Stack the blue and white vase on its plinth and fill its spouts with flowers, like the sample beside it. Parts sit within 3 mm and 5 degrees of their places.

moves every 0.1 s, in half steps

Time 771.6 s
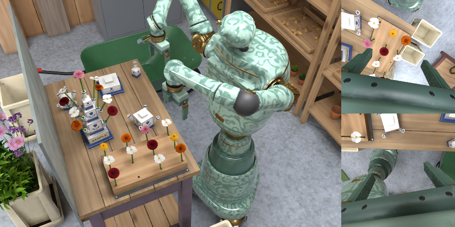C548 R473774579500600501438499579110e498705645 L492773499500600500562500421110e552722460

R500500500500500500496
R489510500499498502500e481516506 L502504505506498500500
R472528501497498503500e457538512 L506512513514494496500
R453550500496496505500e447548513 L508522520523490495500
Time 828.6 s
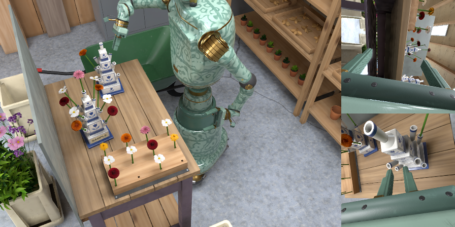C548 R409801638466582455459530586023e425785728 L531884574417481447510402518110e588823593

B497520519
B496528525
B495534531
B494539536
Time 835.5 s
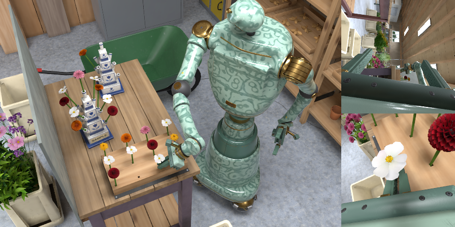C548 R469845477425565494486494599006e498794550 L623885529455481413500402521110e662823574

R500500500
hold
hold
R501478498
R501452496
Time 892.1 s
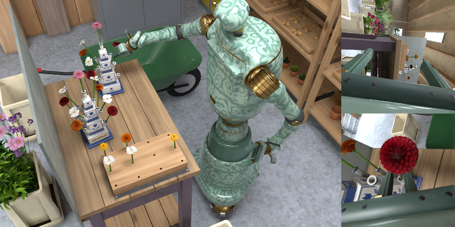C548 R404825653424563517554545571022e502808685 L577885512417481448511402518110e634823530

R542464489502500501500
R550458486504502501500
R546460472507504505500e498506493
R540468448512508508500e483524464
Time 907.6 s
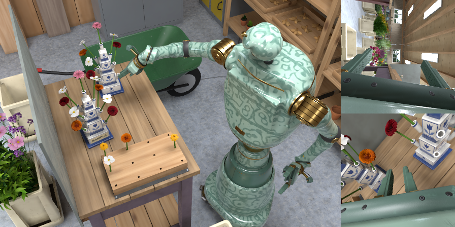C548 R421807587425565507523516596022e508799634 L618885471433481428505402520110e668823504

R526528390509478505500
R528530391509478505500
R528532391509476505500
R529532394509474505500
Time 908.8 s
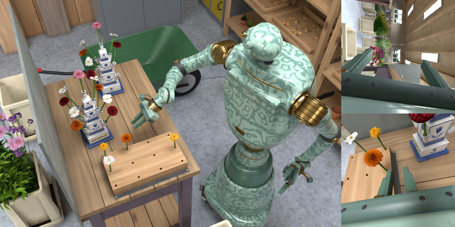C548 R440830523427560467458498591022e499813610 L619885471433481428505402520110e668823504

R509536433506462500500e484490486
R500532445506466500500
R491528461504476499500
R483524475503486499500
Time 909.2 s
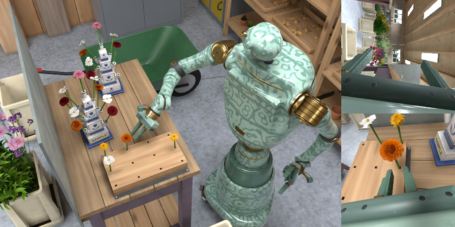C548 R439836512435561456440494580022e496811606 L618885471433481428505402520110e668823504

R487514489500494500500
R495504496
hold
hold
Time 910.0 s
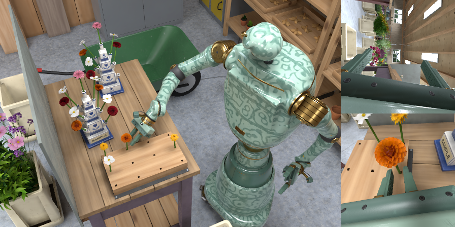C548 R434842509435561455439493579022e495813601 L618885471433481428505402520110e668823504

R473526480499500502500
R481518487
R489508494
R497502497
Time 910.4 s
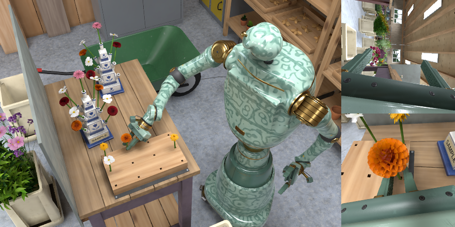C548 R430846506434560455439492579022e495815597 L618885471433481428505402520110e668823504

hold
R502500501500500500487
hold
hold
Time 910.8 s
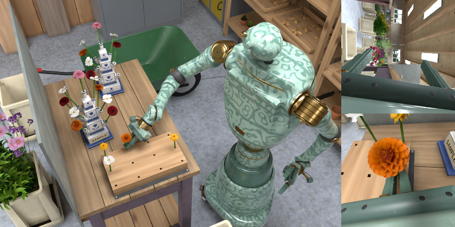C548 R430846506434560455439492579009e495815597 L618885471433481428505402520110e668823504

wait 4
R500498500500500500503
R500498500500500500503
R500500500500500500497
R500500500
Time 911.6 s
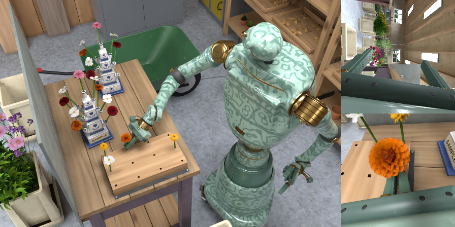C548 R430846506434560455439493579006e495815597 L619885471433481428505402520110e668823504

hold
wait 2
R503478499
R504452499
R506432500
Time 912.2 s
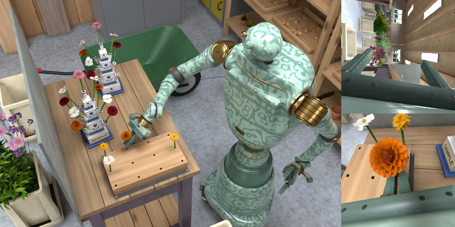C548 R430840506434560455439492579006e494814597 L618885471433481428505402520110e668823504

R506430502497502501500
R501444515494508506500e497490516
R498464535488516511500e510498531
R494470566484522515500
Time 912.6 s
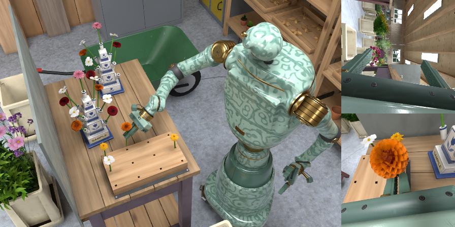C548 R431829510428554457446495584006e493811601 L618885471433481428505402520110e668823504

R492468593483526517500
R491468609485530518500
R489470615488530517500
R486472618491530514500e530474572
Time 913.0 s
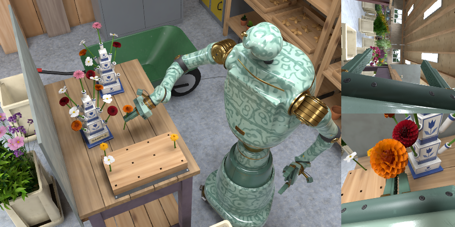C548 R429823533414540468464498593006e501810616 L618885471433481428505402520110e668823504

R485474620494530511500e528468570
R485476620499532510500e527468561
R485478620501532509500e529468555
R485478620502532507500e529470549
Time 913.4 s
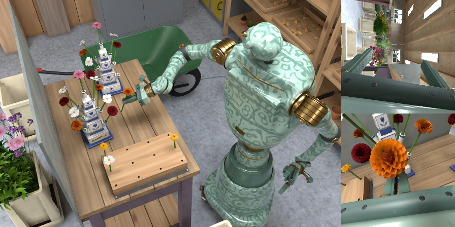C548 R426818558407534487485498599006e507803630 L619885471433481428505402520110e668823504

R488482623502532505500e533474544
R490484624502532505500e538480541
R493484623504532506500e543488534
R496486626504532506500e549496530
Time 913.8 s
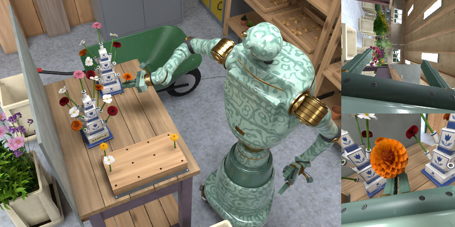C548 R424814583405530508507496600006e515798639 L619884471433481428505402520110e668823504

R498488626504532506500e553504525
R498490625502530507500e552508521
R499492623501530509500e550510516
R499496610501530509500e542514508
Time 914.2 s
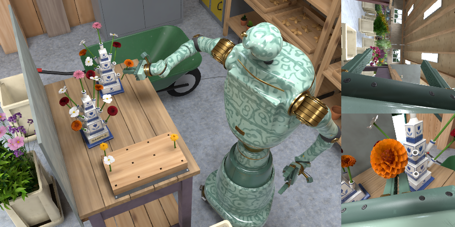C548 R424812608407525527527497596006e525798644 L618885471433481428505402520110e668823504

R496502588501526509500e526516499
R489512555500518506500
R484518528
R488512511499504502500
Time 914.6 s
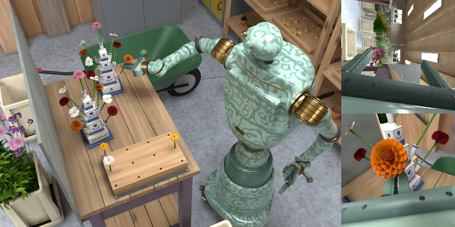C548 R421814619409521537537498593006e528801643 L618885471433481428505402520110e668823504

R496504505
hold
R502500501
R500502500503500499500
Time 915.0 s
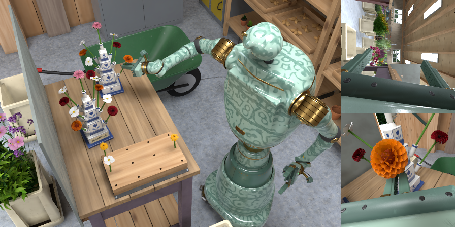C548 R421814619410521537538498593006e528801643 L618885471433481428505402520110e668823504

R492504499
R485508499504500499500
R485512501
R489516502
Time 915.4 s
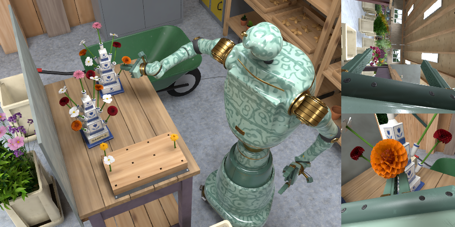C548 R418817619410520538538496592006e526801642 L618885471433481428505402520110e668823504

R488522504e490498499
R487530506e488498498
R485530507
R487526506
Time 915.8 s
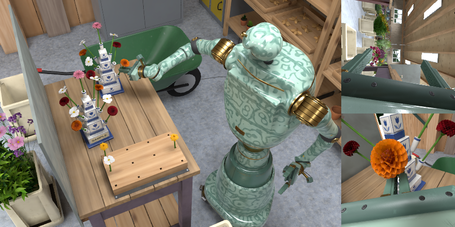C548 R415822620410520538538496592006e524801641 L618885471433481428505402520110e668823504

R492516504
hold
hold
hold
R503498499500500500517
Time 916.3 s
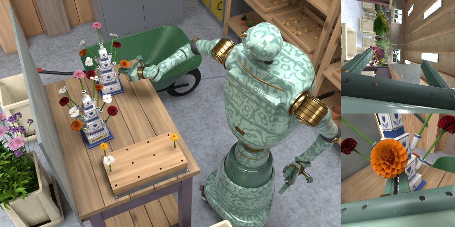C548 R415824621410520538538496593006e523802641 L618885471433481428505402520110e668823504

hold
R500500500
hold
R512496496
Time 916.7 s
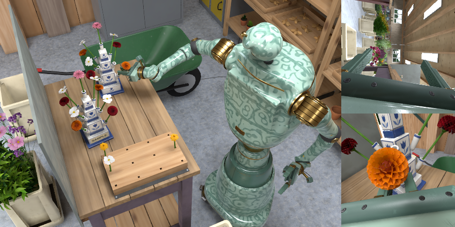C548 R415824621410520538538496593023e523802641 L618885471433481428505402520110e668823504

R535490485
R550490478499500497500e531506507
R551490476496498494500
R540498465494494487500
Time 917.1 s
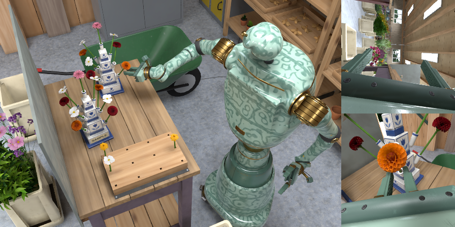C548 R425822616410524536536497593023e529803642 L619885471433481428506402520110e668823504

R524508449488490479500
R513514426484486473500e472494494
R507514403484486469500e448498484
R505514389485488469500e436508466
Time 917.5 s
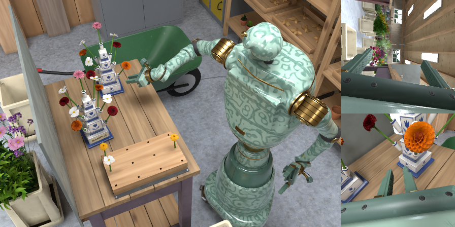C548 R428825599414545525527500596023e525803641 L619885471433481428505402520110e668823504

R503512384489488473500e432518452
R503510384491490478500e435528439
R503506384492492480500e439538425
R503502384495492483500
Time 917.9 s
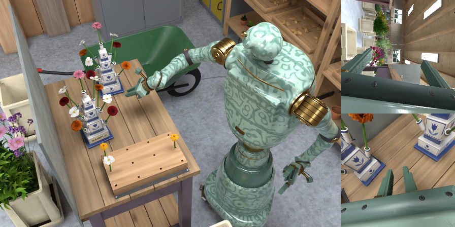C548 R428827575421559516522502598023e511809628 L618885471433481428505402520110e668823504

R501500384496492486500
R501500384499494491500
R501498384500494494500
R502496386501494496500
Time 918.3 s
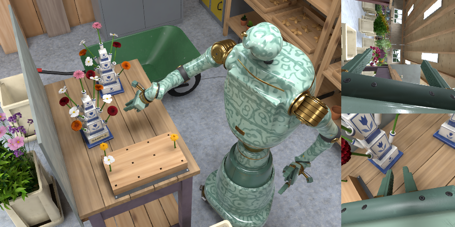C548 R428827550424564513518501598023e502818605 L618885471433481428505402520110e668823504

R502496386501494496500e475514396
R502498386503492499500e477504403
R500502386504492501500e482498407
R502504386504490501500e485492410
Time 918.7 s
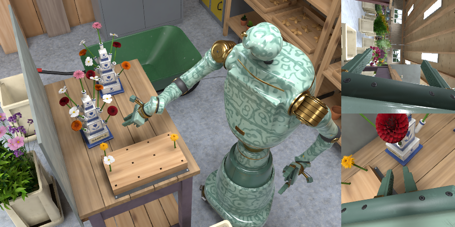C548 R428827526424564511513498599023e498820583 L618885471433481428505402520110e668823504

R502506386503490503500e487486417
R502510388501488503500e490482422
R500514386501486503500e490478426
R500518387501486504500e491474431
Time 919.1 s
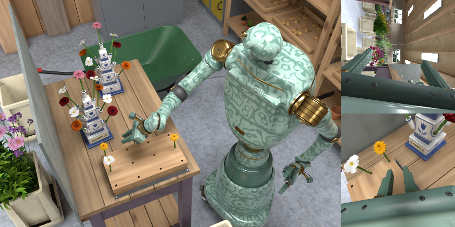C548 R429829501422563506504495600023e495816565 L618885471433481428505402520110e668823504

R498524387501484504500e494470434
R494528396499480504500e495468443
R490530407497478503500e495470456
R484530433496480501500
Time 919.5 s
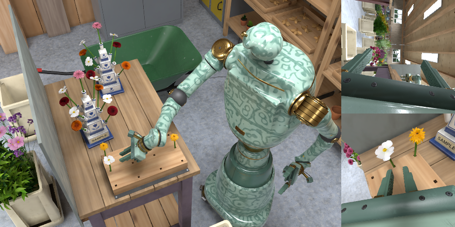C548 R427834480420560496491495599023e494809552 L618885471433481428505402520110e668823504

R477530464496486501500
R479522488
R487512500498496499500
hold
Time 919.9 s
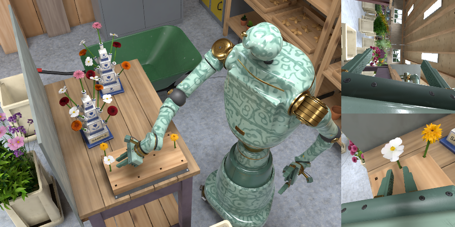C548 R423838477421560491486496599023e493807550 L618885471433481428505402520110e668823504

hold
hold
hold
R485510499501502503500
R471522498502502505500
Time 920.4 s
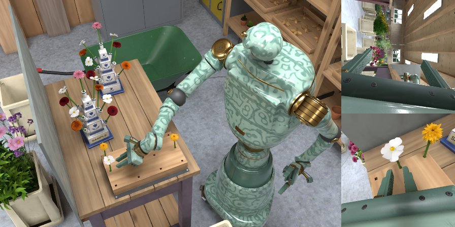C548 R423838477421560491486497599023e493806549 L618885471433481428505402520110e668823504

R461530497
R456532497
R463526497499500502500
R475518498
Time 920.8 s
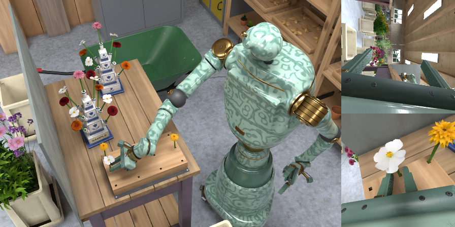C548 R414845477419558492487495599023e493802543 L618885471433481428505402520110e668823504

R487510500
R496502499
hold
R502500501500500500487
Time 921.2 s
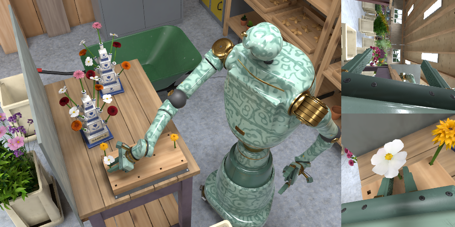C548 R412846476419558492487495599023e493801542 L618885471433481428505402520110e668823504

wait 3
R500498500
hold
R500498500500500500503
R500500500500500500503
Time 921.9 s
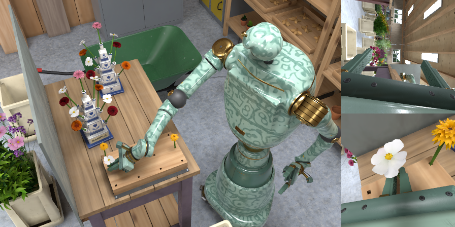C548 R412846476419558492487495599012e493801542 L618885471433481428505402520110e668823504

R500500500500500500495
hold
hold
hold
R503476499
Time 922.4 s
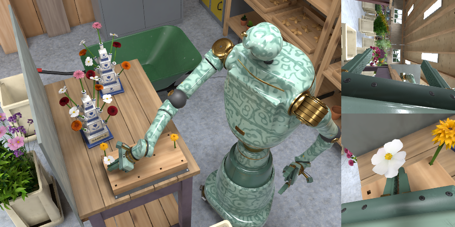C548 R412846476419558492487495599006e493801542 L618885471433481428505402520110e668823504

R504452499
R507430498
R509422503e483492519
R515424522499504504500e484504534
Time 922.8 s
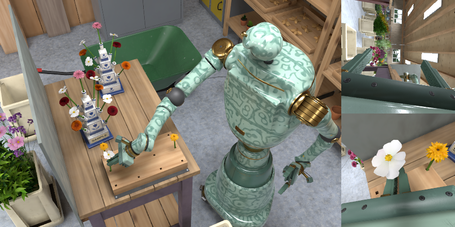C548 R413835476419558492487495599006e490800545 L618885471433481428505402520110e668823504

R524436547500508506500e489522549
R531444573499512508500e496536564
R537448592497512508500
R537452600497512508500
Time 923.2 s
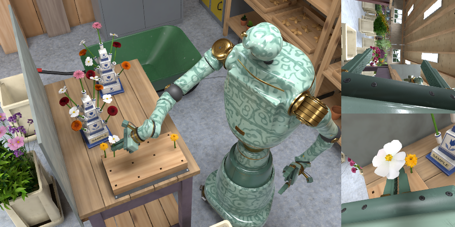C548 R420820490416554496493496600006e489807558 L618885471433481428505402520110e668823504

R533456603497512508500
R528458606497512508500e511530572
R525460609500514506500e511524572
R521462609500514506500
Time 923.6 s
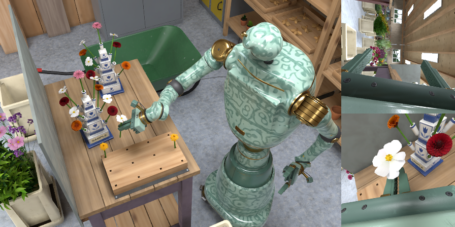C548 R427811511413550502501498600006e491814574 L618885471433481428505402520110e668823504

R516464610497514508500
R510466610497514508500
R505468612497514508500e512502579
R502470615499512508500e510492584
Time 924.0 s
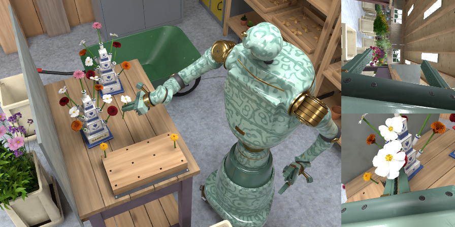C548 R429804534411545508510501600006e495816589 L618885471433481428505402520110e668823504

R497470616499512508500e513486588
R493472614499514508500e515480588
R489474615499514508500e518470593
R486476616502514507500e521462597
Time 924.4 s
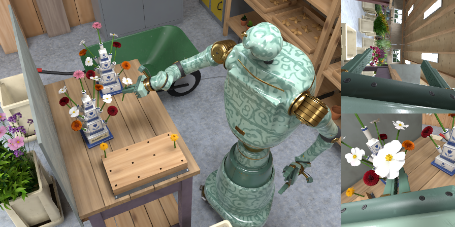C548 R429799555410540515517502599006e498812609 L619885471433481428505402520110e668823504

R487478614502512507500
R485478614502512507500
R485480614504510508500
R486482612505510510500e552464574
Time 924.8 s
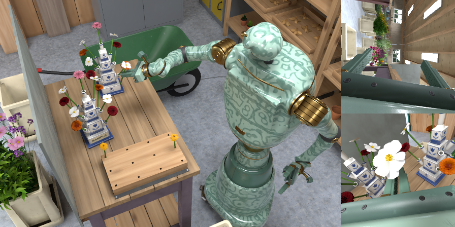C548 R425794582409535523525502597006e505802629 L618885471433481428505402520110e668823504

R487486614505512510500e560480559
R486488616507512509500e562496546
R487492614507512509500e561506532
R485498607509512510500e555506526
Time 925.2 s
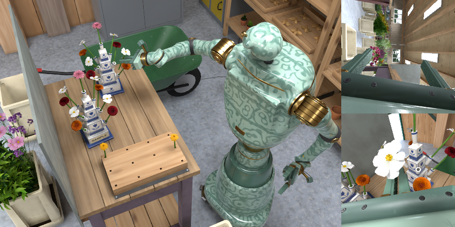C548 R422791606409528531532500595006e518800639 L618885471433481428505402520110e668823504

R487504591509510510500e543504517
R483514560506506506500e524500511
R480520533505504504500
R485516514
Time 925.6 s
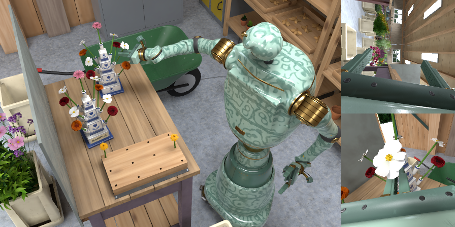C548 R419794619409521536537497593006e524800642 L619885471433481428505402520110e668823504

hold
hold
hold
R493506502498502499500
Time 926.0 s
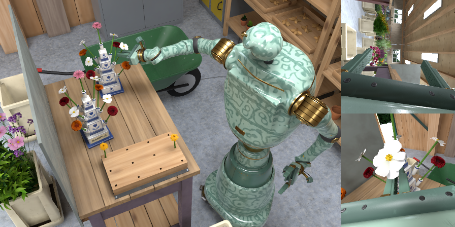C548 R418794620409521537537497593006e524800642 L619885471433481428505402520110e668823504

R486512504499504497500
R486514504499502497500
R489516502
R488524504
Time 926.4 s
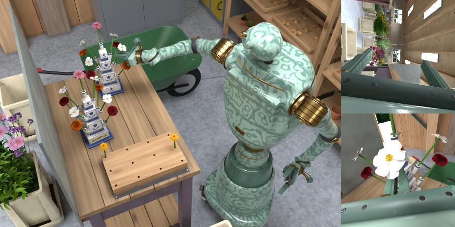C548 R415798621410523538538497592006e522800641 L618885471433481428505402520110e668823504

R485530505
R485530507
R487526506e497496501
R495514502
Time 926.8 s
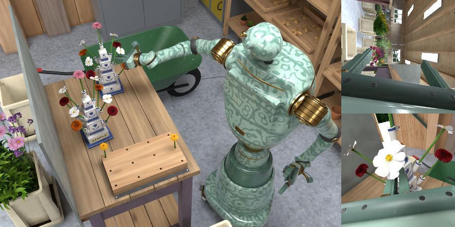C548 R412803622410523538538497592006e521800641 L618885471433481428505402520110e668823504

R499504502
hold
hold
R500500500500500500517
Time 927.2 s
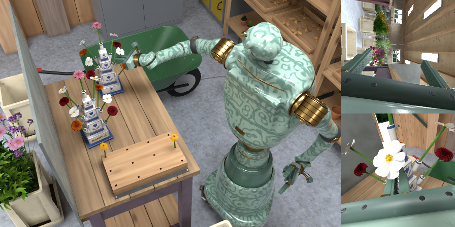C548 R412804622410523538538497592006e521800641 L618885471433481428505402520110e668823504

hold
hold
hold
R505498498
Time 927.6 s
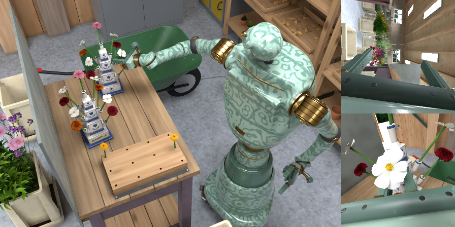C548 R412804622410522538538497592023e521800641 L618885471433481428505402520110e668823504

R520494490
R540488482
R562482475e535520502
R570482470498498499528e539518503
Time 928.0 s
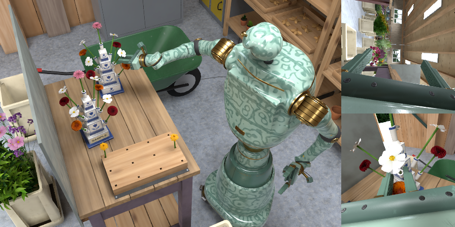C548 R421802618410523538538497592023e526803641 L618885471433481428505402520110e668823504

R566484470499500497500e530520498
R554488474501502498500e520520492
R546488478502502501500e519518494
R544488484e522514497
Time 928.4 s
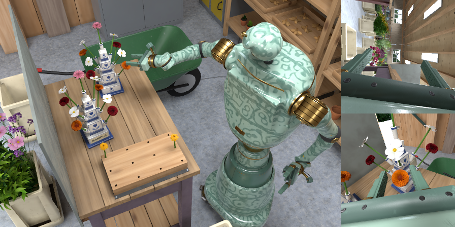C548 R433799613410523538538497592051e532807640 L618885471433481428505402520110e668823504

R530490494501500503500
hold
R500500500
hold
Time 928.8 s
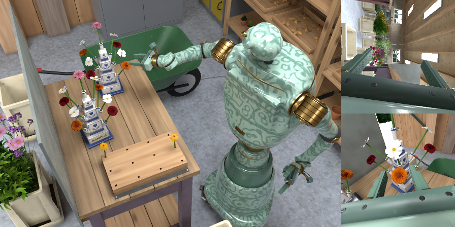C548 R435798612410522538538497592051e534808640 L618885471433481428505402520110e668823504

hold
hold
hold
hold
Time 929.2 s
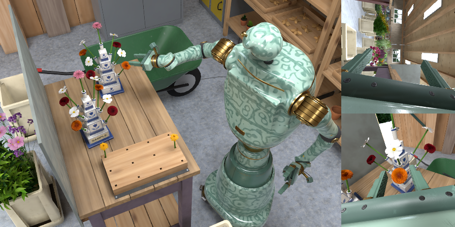C548 R435798612410522538538497592051e534808640 L618885471433481428505402520110e668823504

hold
hold
hold
hold
